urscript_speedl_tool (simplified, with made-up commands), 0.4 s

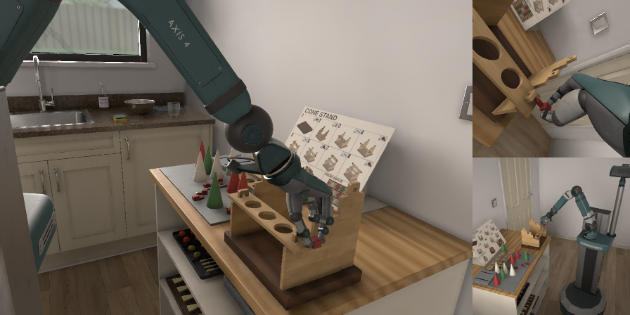R 152 315 527, 17 95 -25, 88 -4 47, 4, tips 16 34 124, 15 61 125, 7 45 63. Base. Camera 473, 1 31 95, 100 -4 0

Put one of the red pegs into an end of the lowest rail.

speedl(in_tool([0.024, -0.001, 0.013, 0.00, 0.02, 0.01]), a=5)
rq_move(255)
set_thumb([0.000, 0.000, 0.000])
set_index([0.000, 0.000, 0.000])
set_middle([0.000, 0.000, 0.000])
set_base([0.000, 0.000, 0.000])
